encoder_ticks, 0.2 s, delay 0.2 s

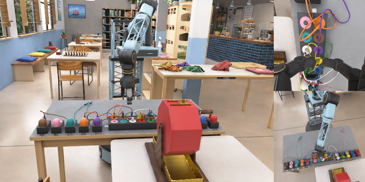R joints 0 60 -27 82 36 48 149, 806 -215 147, 0 5 -100, -99 17 0, 15, tips 0 -20 158, 30 122 159, 0 18 160, -30 125 157. Torso joints 640. Base. Camera 1984 -549 614, -91 29 -31, 30 95 4
2053,2731,1740,2979,2463,2593,3739,15,0,-20,158,30,122,159,0,18,160,-30,125,157,640,0,0,2048

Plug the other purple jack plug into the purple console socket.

2059,2778,1743,2937,2470,2593,3757,16,0,-21,158,30,125,156,0,18,160,-30,125,157,640,0,0,2048
